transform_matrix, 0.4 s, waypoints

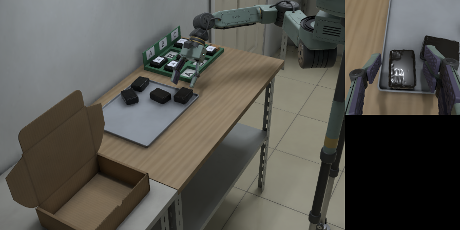R 675 144 81, 0 72 -70, 100 0 0, 65. Base. Camera -66 1415 999, 43 -68 -59, -86 -50 -5
matrix: -0.004 1.000 -0.001 0.675 0.698 0.003 0.717 0.144 0.717 0.002 -0.698 0.081; gripper: 0.065
base: 0.000 0.000 0.000

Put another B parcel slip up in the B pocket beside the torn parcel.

matrix: -0.003 1.000 0.000 0.675 0.698 0.002 0.717 0.144 0.717 0.002 -0.698 0.035
